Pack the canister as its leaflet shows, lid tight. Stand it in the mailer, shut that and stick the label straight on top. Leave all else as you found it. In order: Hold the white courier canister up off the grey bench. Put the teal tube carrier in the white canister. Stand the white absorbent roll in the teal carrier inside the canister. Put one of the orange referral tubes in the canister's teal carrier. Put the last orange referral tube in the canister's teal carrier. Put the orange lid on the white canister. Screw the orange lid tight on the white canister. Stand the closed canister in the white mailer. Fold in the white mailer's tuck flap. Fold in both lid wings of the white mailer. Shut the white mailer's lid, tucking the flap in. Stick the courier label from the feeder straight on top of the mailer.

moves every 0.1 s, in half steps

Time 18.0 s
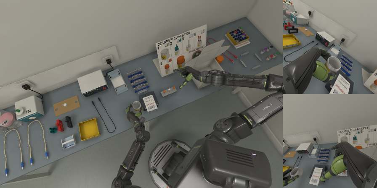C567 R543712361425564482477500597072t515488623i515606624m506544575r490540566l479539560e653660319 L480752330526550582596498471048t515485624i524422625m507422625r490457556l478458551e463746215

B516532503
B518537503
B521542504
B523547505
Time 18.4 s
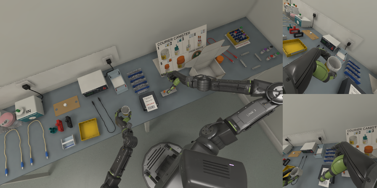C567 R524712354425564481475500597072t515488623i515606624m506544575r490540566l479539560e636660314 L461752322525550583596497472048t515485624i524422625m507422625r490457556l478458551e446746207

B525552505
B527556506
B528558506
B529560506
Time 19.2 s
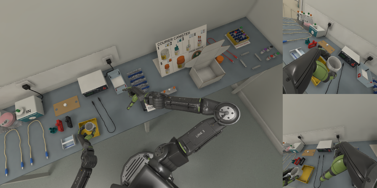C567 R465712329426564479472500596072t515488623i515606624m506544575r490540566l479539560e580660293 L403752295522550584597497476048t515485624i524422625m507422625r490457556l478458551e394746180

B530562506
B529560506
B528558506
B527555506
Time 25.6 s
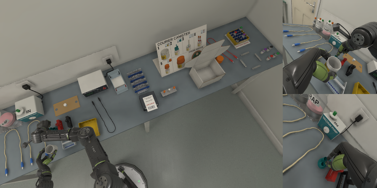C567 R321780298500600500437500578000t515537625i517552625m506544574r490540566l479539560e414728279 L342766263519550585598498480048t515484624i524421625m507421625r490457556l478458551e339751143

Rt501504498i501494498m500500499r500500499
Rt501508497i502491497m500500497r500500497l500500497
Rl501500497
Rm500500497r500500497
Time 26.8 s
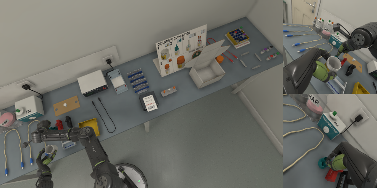C567 R321780299500600500437500578000t515537624i517548625m507544564r490541558l479541552e414728279 L342766263518550585598498480048t515484624i524421625m507421625r490457556l478458551e339751143

Rt501512497i501491497
Rt501514496i501491496m500501500r500501499 Lt506460487i497522495
Rm500500499r500501498l500500499
Rt501510497i501493497r500501499
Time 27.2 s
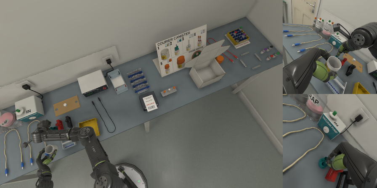C567 R321780299500600500437500578000t514539624i517549625m507545564r490542557l478541552e414728279 L342766263518550585598498480048t517484625i523421625m507422625r490457556l478458551e339751143

Rt501501499i500502500m500499504r500500502l501499502
Rt501492500i499513501m500498508r500498507l501498506
Rt500488500i498516500m500499509r500499505l500499504
Lt502460487
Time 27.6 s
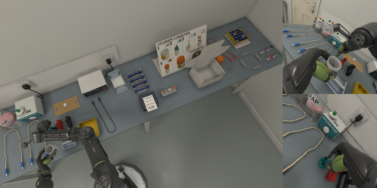C567 R321780299500600500437500578007t515531624i516562625m507543573r490541562l478539557e414728279 L342766263518550585598498480048t518485625i523421625m507422625r490457556l478458551e339751143

Rt500494500i499507500r500500502l500500502
hold
Rr500500502
R503498499r500500502l501500501
R505500503
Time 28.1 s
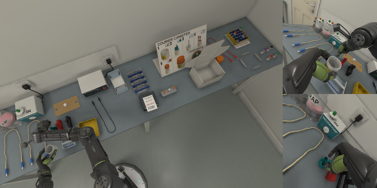C567 R321780299500600500437500578013t515527624i515566625m507543574r490541565l478539559e414728279 L342766263518550585598498480048t517485625i523421625m507422625r490457556l478458551e339751143

R509502505r500499501
R511504505
R508502502 Lt501460487
hold
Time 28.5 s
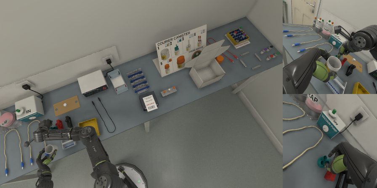C567 R323781300500600500437500578013t515527624i515566625m507543574r490540566l479539559e416729280 L342766263518550585598498480048t516484625i523421625m507422625r490457556l478458551e339751143

hold
hold
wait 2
Rt500504500i500496500
hold
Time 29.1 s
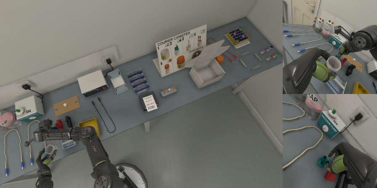C567 R323781300500600500437500578012t515528624i515565625m507543574r490540566l479539559e416729280 L342766263518550585598498480048t515484624i523422625m507422625r490457556l478458551e339751143

Ri500495500
Rt500503500i500495500
Ri501495500
Rt500503500i501495500
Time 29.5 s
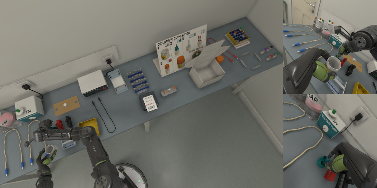C567 R323781300500600500437500578004t515532624i516559626m507543574r490540566l479539559e416729280 L342766263518550585598498480048t515484624i523422625m507422625r490457556l478458551e339751143

Rt500503500i501495500
Rt500503500i500495500
Rt500503501i500495500
Rt500501500i500498499
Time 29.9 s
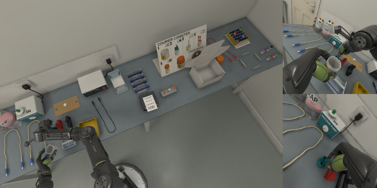C567 R323781300500600500437500578000t515534624i516555626m507543574r490540566l479539559e416729280 L342766263518550585598498480048t515484624i523422625m507422625r490457556l478458551e339751143

Rt500505498i501494497m500500499r500500499l500500499
Rt501509496i502490495m500500497r500500497l500500497
Rt501512496i501493496
Rt502515496i502490496m500500497r500500497l501501497
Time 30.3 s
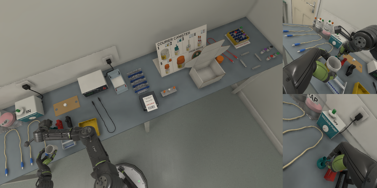C567 R323781300500600500437500578000t515535624i517552625m507543572r490540563l479539557e416729280 L342766263518550585598498480048t515484624i523422625m507422625r490457556l478458551e339751143

Rt502513497m500500497r500500497
Rt502508499i502491498m500500497l501501498
Rt502505499i501493498m500500497r500500497l500500498
R502494497m500500497r500501498l500501498
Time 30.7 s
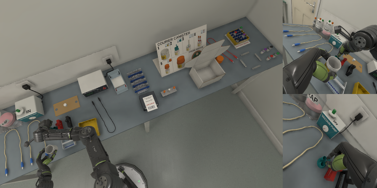C567 R323781300500600500437500578000t515536625i517553626m507544568r490540560l479540554e416729280 L342766263518550585598498480048t515484624i523422625m507422625r490457556l478458551e339751143

R500484496499496502500m500501498l500500499
R498466487498490503500t501507498r500502500
R500446477498480503500
R502430462496468502500e518474525
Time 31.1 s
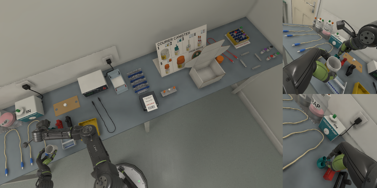C567 R323774297498600499431500573000t515535625i517553626m507544566r490542559l479540553e418728282 L342766263519550585598498480048t515484624i523422625m507422625r490457556l478458551e339751143

R507416450497456501500 L501498498499500502500
R516410442498450499500 L501498498
R527412437499446495500t503509497i501492497
R535418435500444493500t503510497i501491497m500500499r499500499
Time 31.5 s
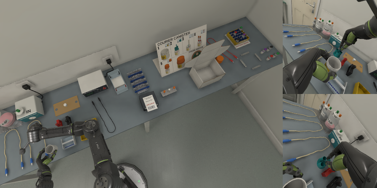C567 R326756286500600498410501543000t515536624i517553626m507544566r490542559l479540553e422721289 L342766263518550584598499480048t515484624i523422625m507422625r490457556l478458551e339751143

R542424432502442492500t502511497i501489496m500500498r499501498l500501499
R548436433501444494500t502511497i502488496r500501497
R550452437501450498500t502512496i502487495m500500498l500501498
R543468449500460500500e522488513
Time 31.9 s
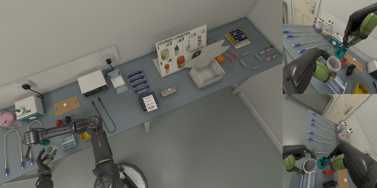C567 R336742272503600501400503504000t515536624i517553626m507545564r490543557l478541552e427716293 L342766263518550585598499480048t515484624i523422625m507422625r490457556l478458551e339751143

R533482464500472500500t502513496
R520490479499484502500
R508496491t502511497i502489497
R502498497500498500500t502507498i501493498
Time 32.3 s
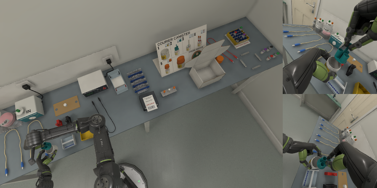C567 R340740267501600502401501490000t515536624i516553626m507545563r490543556l478542551e430715294 L342766263518550584598499480048t515484624i523422625m507422625r490457556l478458551e339751143

Rt502506498i501494498m500500501r500500501l500500501
Ri501493498m500500502r500499502l501499502
Rm500500503 Lt504460487i499521496m499520495
Rr500499502l501499502
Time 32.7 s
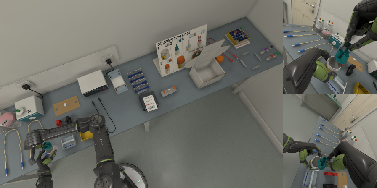C567 R340740267501600502401502489000t516536624i516553626m507544565r490542558l479541553e430715294 L342766263518550584598499480048t515484624i524421625m507422626r490457556l478458551e339751143

hold
hold
hold
R502498492499500502500
R505498489499500506500
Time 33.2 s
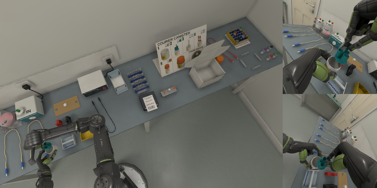C567 R340740266501600501401501489000t516535624i516553626m507544566r490542559l479540554e431715294 L342766263518550584598499480048t515484624i525421626m507421626r490457556l478458551e339751143

R505498484498500508500
R507500481497500510500
R508506484497500510500
R505510489498500508500
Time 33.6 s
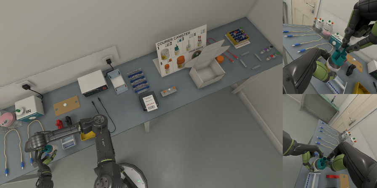C567 R341740263494600499401494489000t516535624i516553626m507544566r490542559l479540554e434718295 L342766263518550584598499480048t515484624i525421626m507421626r490457556l478458551e339751143

R502512492
R502510497
R501506498
R501502498
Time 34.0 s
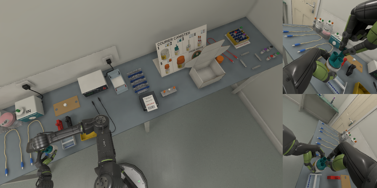C567 R341743263493600499401492490000t516535624i516553626m507544566r490542559l479540554e435720294 L342766263518550584598499480048t515484624i525421626m507421626r490457556l478458551e339751143

hold
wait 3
R499498497
R499500497
R501502498
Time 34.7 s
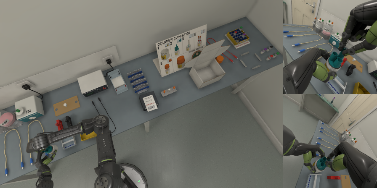C567 R341743263493600499401493490000t516535624i516553626m507544566r490542559l479540554e435720294 L342766263518550584598499480048t515484624i525421626m507421626r490457556l478458551e339751143

R501502498 Lt505460487m499520493
R501502498
R501502498
R501504498
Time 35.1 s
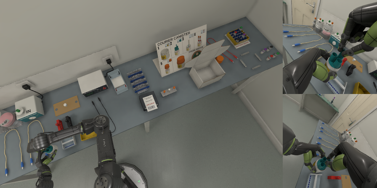C567 R341744263493600499401493490000t516535624i516553626m507544566r490542559l479540554e435720294 L342766263518550584598499480048t516484625i525421626m506422625r490457556l478458551e339751143

R501506498
R501508498
R501508498
R501508498t500507498m500500501
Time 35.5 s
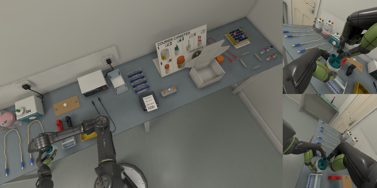C567 R341746263493600499401493490000t516535624i516553626m507544566r490542559l479540554e436721294 L342766263518550584598499480048t516485625i524421626m506422625r490457556l478458551e339751143

R502508497
R502508497
R501508498
R501508498
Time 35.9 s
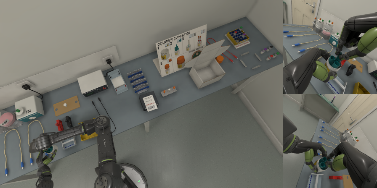C567 R341749263493600499401493490000t515536624i516553626m507544567r490542559l479540554e436722294 L342766263518550584598499480048t516485625i524421626m506422625r490457556l478458551e339751143

R501508498
R501508498
R501508498
R501508498
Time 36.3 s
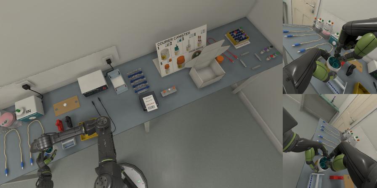C567 R341751263493600499401493490000t515536624i516553626m507544567r490542559l479540554e437723293 L342766263518550584598499480048t516485625i524421626m506422625r490457556l478458551e339751143

R501508498
R501508498
R501508498
R501508498
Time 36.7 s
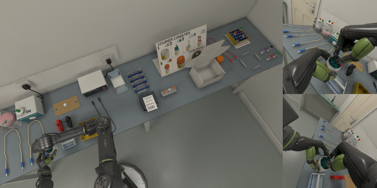C567 R341753263493600499401493490000t515536624i516553626m507545567r490542559l479540554e437725293 L342766263518550584598499480048t516485625i524421626m506422625r490457556l478458551e339751143

R501508498
R501508498 Lt502460487m499519494
R501508498
R501508498
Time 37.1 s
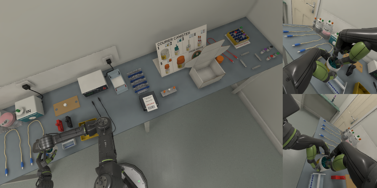C567 R341756263493600499401493490000t515536624i516553626m507545567r490542559l479540554e438726293 L342766263518550584598499480048t516484624i524421626m506422625r490457556l478458551e339751143

hold
hold
hold
Rt501503499i501497499
R501494498t500499500i500501500
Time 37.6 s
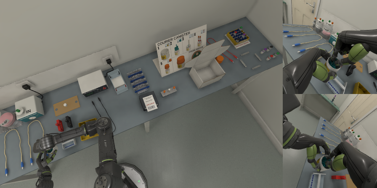C567 R341756263493600499401493490000t515535624i517553626m507545567r490542559l479540554e438726293 L342766263518550584598499480048t515484624i524421626m506422625r490457556l478458551e339751143

R501482498t500498500i500502500
R502468497t500497500i499505501
R504452498t500491500i497518501m500500502r500500502l500500501
R503442499t500480500i498528501m500499504r500498503l500499502
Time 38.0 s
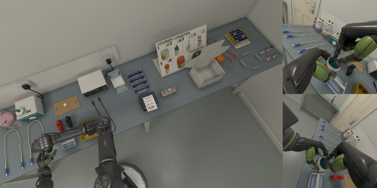C567 R341750263493600499401492490006t515530625i516557627m507544568r490542560l479540554e437723293 L342766263518550584598499480048t515484624i524421626m506422625r490457556l478458551e339751143

R501448498t500484500i499524499m500499505r500498503
R502462497i500512498r500499503l500500502
R501480498t500498500m500500503l500500502
R501492498501500498500r500500502
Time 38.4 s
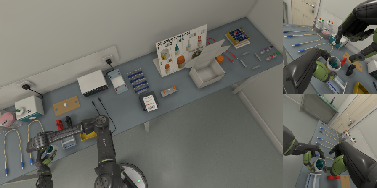C567 R341742263493600499401492490031t515515625i515579625m507543573r490540564l478540557e435720294 L342766263518550584598499480048t515484624i524421626m506422625r490457556l478458551e339751143

Rr500500502l500500502
hold
Rl500500502
hold
Rt500499500i500501501m500500501
Rt500494501i502508502m499501512
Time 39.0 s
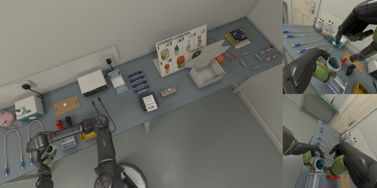C567 R341742263493600499401493490032t515515625i515579625m507544574r490540566l478539560e435719294 L342766263518550584598499480048t515484624i524421626m506422625r490457556l478458551e339751143

Rt500484500i505514501m498514535
Rt500478499i506521499m499537546
Rt501480497i506516498m501557535
Ri504511498m502546516
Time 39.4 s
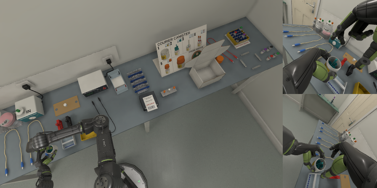C567 R341742263493600499401493490083t515493624i521602626m505579623r490540566l478539560e435719294 L342766263518550584598499480048t515484624i524421626m506422625r490457556l478458551e339751143

Rm501527502
Rt500498500
Rm500504499
hold
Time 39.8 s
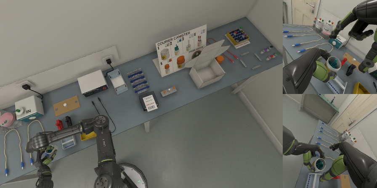C567 R341742263493600499401493490096t515487623i523605624m506606625r490540566l478539560e435719294 L342766263518550584598499480048t515484624i524421626m506422625r490457556l478458551e339751143

hold
hold
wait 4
R511492505496506502500 L502490485
R523486512491512506500 L501480468500498500500
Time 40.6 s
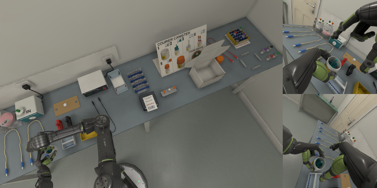C567 R343741264492600497401492493096t515488623i523606624m506606625r490540566l478539560e436720295 L342765261518550585598499480048t515484624i524421626m506422625r490457556l478458551e338751142

R542480523485522510500 L502468443498494499500
R558472531479532511500e580496518 L503456425498492499500
R570466538473540514500 L503452418497492501500
R576464544470544515500 L504454420497492501500e484480448
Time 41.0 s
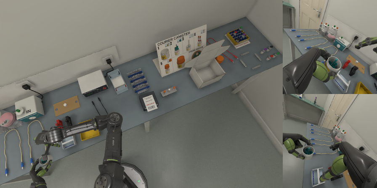C567 R356735271480597484404483520096t515488623i523606624m506606625r490540566l478539560e453719298 L342756245513552585599498486048t515484624i524421626m506422625r490457556l478458551e336750131

R579464548470544515500 L502464438499494502500
R579464548469544516500 L501476461499496502500
R581464547469546516500 L500488481t504460487i497522495
R581464547470546515500
